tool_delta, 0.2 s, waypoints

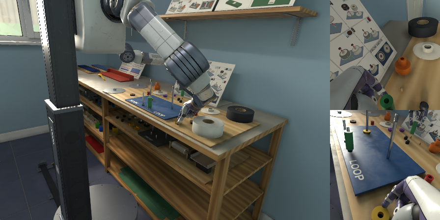R 89 382 938, -44 90 3, 8 0 100, 16, tips 15 24 124, 15 67 124, 7 43 66, -9 40 59, -21 39 53. L 139 324 1371, -3 90 -44, -100 0 8, 9, tips 15 -30 124, 15 -64 124, 7 -43 70, -10 -40 62, -21 -39 56. Base. Camera 1208, 2 33 94, 100 -5 0

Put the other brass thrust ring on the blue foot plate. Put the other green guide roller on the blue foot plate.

R515506474499500502485t501509499i500493498m500500498r499501498l500501498 L536526488500500500491t500492498i501508498m500500497r500500497l500500498 B500500500
